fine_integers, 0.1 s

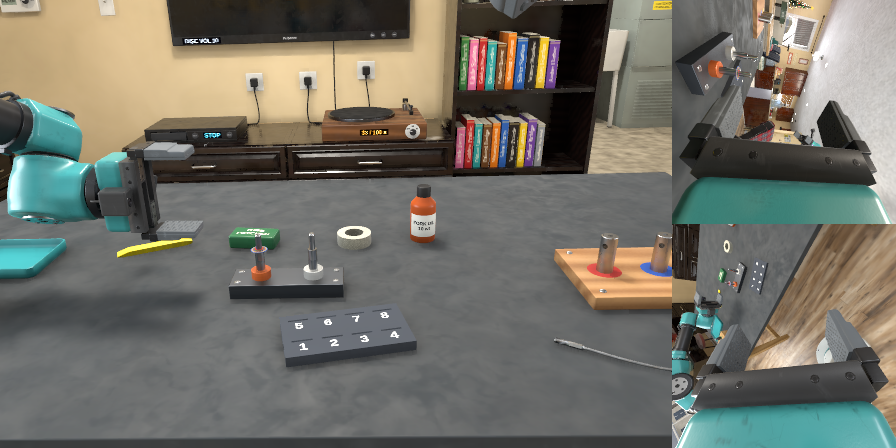R 446 -276 1145, 65 19 -74, -30 -83 -47, 94. L 809 214 937, 36 -93 -1, 0 -1 100, 94. Camera 295 -247 1155, 83 40 -38, 42 -91 -3
44566,-27643,114464,-25472,6430,-8852,9400,80906,21430,93679,15599,2889,2878,9400

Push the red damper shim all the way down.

done
